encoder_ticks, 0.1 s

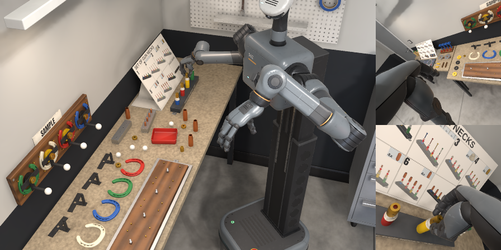R joints -45 22 38 108 24 -52 31, 145 -688 982, -2 -2 -100, 46 -89 1, 15, tips 17 30 123, 25 62 124, 6 60 125, -14 43 56. L joints 14 85 27 123 86 -96 34, 472 381 1430, 0 0 -100, -100 0 0, 96, tips 17 13 122, 29 -106 123, 6 -107 125, -18 -107 121. Torso joints 857. Base. Camera 1051 1259 2318, -33 -71 -63, -90 44 -3
1540,2295,2486,3276,2318,1458,2403,15,17,30,123,25,62,124,6,60,125,-14,43,56,2204,3010,2358,3446,3025,951,2431,96,17,13,122,29,-106,123,6,-107,125,-18,-107,121,857,0,0,2048

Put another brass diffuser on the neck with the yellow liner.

1539,2294,2486,3276,2318,1458,2403,24,17,25,123,26,68,124,6,68,124,-14,42,58,2203,3010,2358,3446,3025,950,2431,96,17,13,122,29,-106,123,6,-107,125,-18,-107,121,857,0,0,2048
